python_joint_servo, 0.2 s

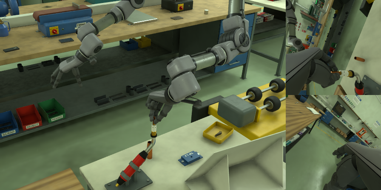R joints 50 -13 22 140 34 -139, 705 -46 1014, 14 -7 -99, 98 -15 15, 96, tips 15 -12 123, 26 105 124, 5 106 125, -16 106 122, -40 102 103. L joints 20 32 69 74 -87 -123, 507 403 1031, 43 -10 -90, 24 97 0, 0, tips 21 -39 123, 22 -61 127, 5 -45 122, -12 -42 57, -27 -39 52. Torso joints 714. Camera 1009 1249 1685, -41 -77 -49, -88 47 0
right.servo_j([0.869, -0.223, 0.387, 2.439, 0.599, -2.433])
right.gripper.move(0.096)
right.move_thumb(0.015, -0.012, 0.123)
right.move_index(0.026, 0.105, 0.124)
right.move_middle(0.005, 0.106, 0.125)
right.move_ring(-0.016, 0.106, 0.122)
right.move_little(-0.040, 0.102, 0.103)
left.servo_j([0.344, 0.554, 1.211, 1.284, -1.524, -2.154])
left.gripper.move(0.000)
left.move_thumb(0.021, -0.039, 0.123)
left.move_index(0.022, -0.061, 0.127)
left.move_middle(0.005, -0.045, 0.122)
left.move_ring(-0.012, -0.042, 0.057)
left.move_little(-0.027, -0.039, 0.052)
torso.move(0.714)

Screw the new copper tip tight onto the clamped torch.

right.servo_j([0.861, -0.222, 0.402, 2.445, 0.604, -2.442])
left.servo_j([0.338, 0.553, 1.222, 1.283, -1.524, -2.143])
left.move_thumb(0.019, -0.039, 0.122)
left.move_index(0.022, -0.063, 0.126)
left.move_middle(0.005, -0.049, 0.122)
left.move_ring(-0.012, -0.043, 0.056)
left.move_little(-0.028, -0.039, 0.052)
